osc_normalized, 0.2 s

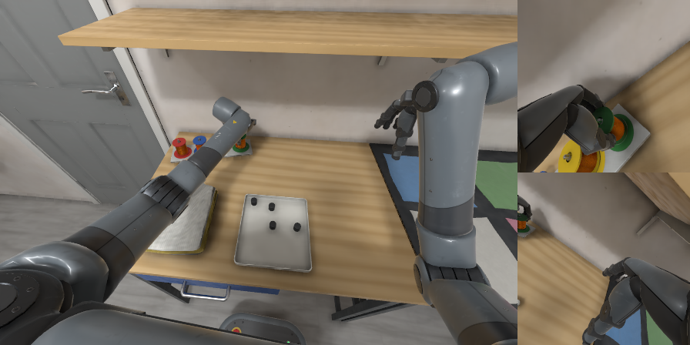R 557 -252 1092, 0 0 -100, 100 0 0, 96, tips 17 -13 122, 29 106 123, 6 107 125, -18 107 121. L 778 193 863, 0 1 -100, -100 -7 0, 35, tips 17 -20 123, 26 -73 125, 6 -71 124, -14 -43 56. Base. Head 9 49. Camera 128 12 1401, 65 10 -75, 15 -99 0

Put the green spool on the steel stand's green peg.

[0.000, 0.000, 0.000, 0.000, 0.000, 0.000, -1.00, 0.000, 0.000, 0.000, 0.000, 0.000, 0.000, 0.000, 0.000, 0.000, 0.000, 0.000, 0.000, 0.003, 0.001, -0.016, 0.000, 0.000, 0.000, 0.58, -0.001, -0.019, -0.001, 0.000, 0.013, 0.000, 0.000, 0.012, -0.002, 0.000, 0.000, 0.000, 0.000, 0.000, 0.000, 0.000, 0.000]
